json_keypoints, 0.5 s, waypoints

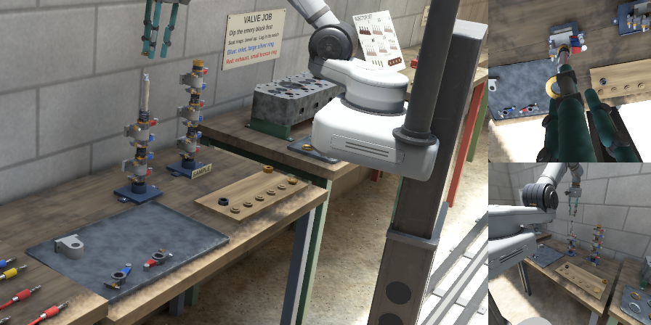R 655 -27 415, 6 6 -100, 32 -95 -4, 39. Base. Camera -172 1478 812, 31 -87 -37, -92 -38 12
{"arm": {"points": [647.4, -35.0, 534.5, 645.6, 0.9, 416.2, 664.4, -55.5, 413.8]}, "base": [0.0, 0.0, 0.000]}

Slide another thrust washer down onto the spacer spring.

{"arm": {"points": [644.8, -34.6, 492.0, 643.7, -0.3, 373.4, 662.2, -55.6, 371.5]}}
